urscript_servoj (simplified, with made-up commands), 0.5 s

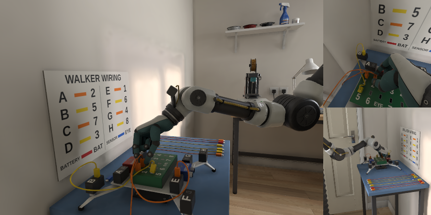R joints 36 5 71 13 -59 37, 681 -226 98, 26 49 -83, 88 -47 0, 0, tips 14 35 124, 16 57 125, 7 44 64, -10 41 57, -21 40 52. Torso joints 370. Base. Camera 694 277 324, -14 -98 -16, -99 15 -4
servoj([0.6340, 0.0832, 1.2439, 0.2196, -1.0233, 0.6441])
rq_move(255)
set_thumb([0.014, 0.035, 0.124])
set_index([0.016, 0.057, 0.125])
set_middle([0.007, 0.044, 0.064])
set_ring([-0.010, 0.041, 0.057])
set_little([-0.021, 0.040, 0.052])
set_torso([0.370])
set_base([0.000, 0.000, 0.0000])

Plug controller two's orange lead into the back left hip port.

servoj([0.6455, 0.0866, 1.2766, 0.2193, -1.0636, 0.6527])
set_thumb([0.019, 0.065, 0.110])
set_index([0.022, 0.028, 0.110])
set_middle([0.007, 0.044, 0.063])
set_ring([-0.011, 0.044, 0.055])
set_little([-0.022, 0.041, 0.051])
set_base([0.000, 0.000, -0.0006])
